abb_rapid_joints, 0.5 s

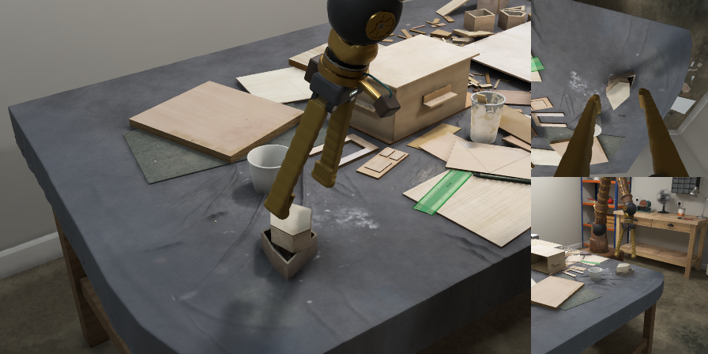R joints 30 19 121 -23 28 62, 636 -419 895, 13 -28 -95, 95 30 4, 99. Camera 1155 338 1470, -44 -74 -51, -84 54 -5
MoveAbsJ [29.9,18.6,120.8,-22.6,27.6,61.8], vmax, fine, tool0;
g_MoveTo 99.0;

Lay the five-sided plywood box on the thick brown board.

MoveAbsJ [29.2,19.5,121.4,-30.2,26.7,66.5], vmax, fine, tool0;
g_MoveTo 96.0;
